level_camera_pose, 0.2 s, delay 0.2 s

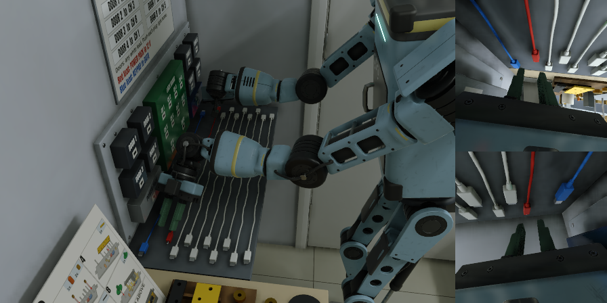R -78 780 1394, -7 71 71, -99 1 -10, 24. L -193 779 759, -34 71 -62, 88 0 -48, 25. Base. Camera 1630, -3 59 81, 100 5 0
R480695598493571571401501490024 L452695440466571438588500452025 B500500500

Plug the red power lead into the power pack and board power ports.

R481697599493571570400500490024 L452697440468571437589500454022
